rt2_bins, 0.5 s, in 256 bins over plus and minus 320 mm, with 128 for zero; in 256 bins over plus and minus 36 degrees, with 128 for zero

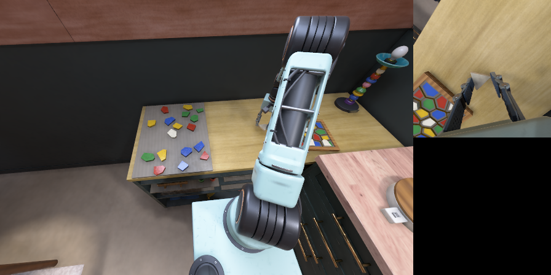R 514 -254 898, -1 0 -100, 55 84 0, 48. Base. Head -6 54. Camera -7 128 1541, 58 -6 -81, -10 -100 0

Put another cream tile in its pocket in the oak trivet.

0 131 77 128 129 128 32 181 128 128 128 128 128
